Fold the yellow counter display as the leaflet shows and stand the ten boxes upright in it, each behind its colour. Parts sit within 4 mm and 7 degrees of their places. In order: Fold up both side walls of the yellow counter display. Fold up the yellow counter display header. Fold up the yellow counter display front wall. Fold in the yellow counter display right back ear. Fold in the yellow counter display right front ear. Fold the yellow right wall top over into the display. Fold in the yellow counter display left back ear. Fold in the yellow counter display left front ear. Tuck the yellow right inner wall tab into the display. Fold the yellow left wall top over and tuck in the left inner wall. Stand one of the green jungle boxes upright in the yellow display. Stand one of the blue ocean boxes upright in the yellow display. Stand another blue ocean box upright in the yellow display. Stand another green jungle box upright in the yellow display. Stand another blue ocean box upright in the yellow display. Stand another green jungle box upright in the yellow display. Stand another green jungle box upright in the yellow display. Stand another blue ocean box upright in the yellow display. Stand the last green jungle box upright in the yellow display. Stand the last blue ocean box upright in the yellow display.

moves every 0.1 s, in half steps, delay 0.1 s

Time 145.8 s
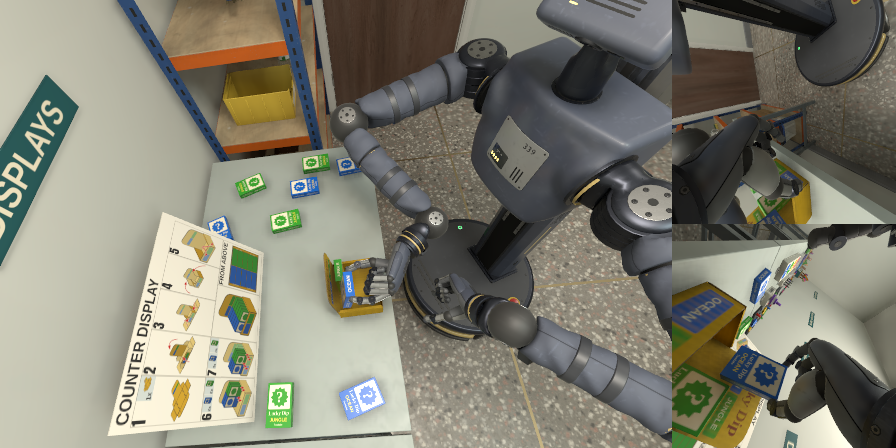C560 R493664308401509490510499401034t515513624i515580625m506545563r490542556l478541551e495635400 L538685301430571503460464416043t515493624i515414626m506457574r490460566l478461559e624629237

hold
hold
R498504505501502497500
R496510508501502496500
R496520506
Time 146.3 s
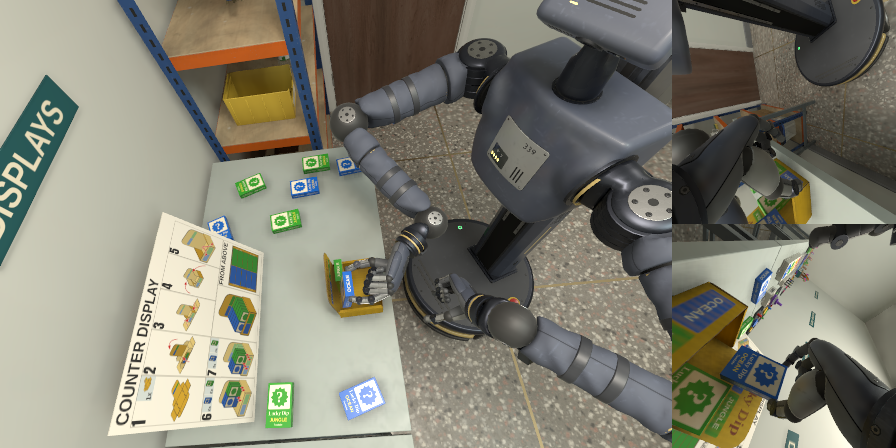C560 R492664308401510490510500400034t515513624i515580625m506545563r490542556l478541551e495635400 L538685300430571503460464416043t515493624i515414626m506457574r490460566l478461559e624629237

R499534503e502512499
R500550500
R502558499
R499552498
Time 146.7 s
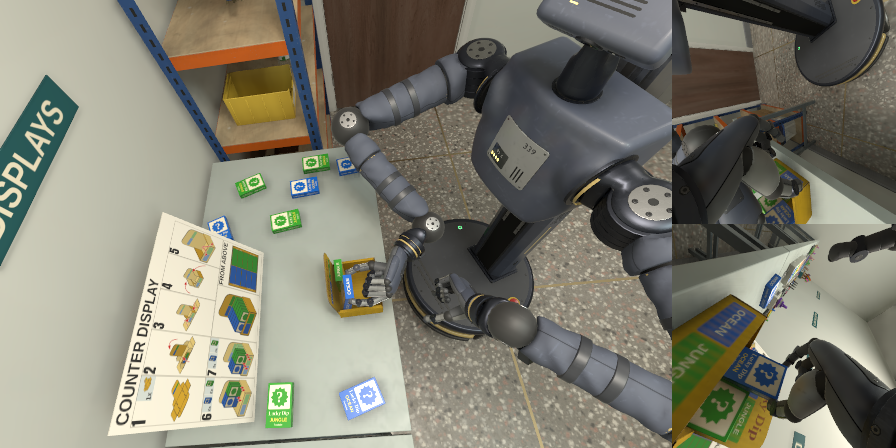C560 R492673309401511490510499400034t515513624i515580625m506545563r490542556l478541551e495639400 L538685301430571503460464416043t515493624i515414626m506457574r490460566l478461559e624629237

R496536499
R491520499t502510499i500491499r500501499l500501500
R491510499
R494504500
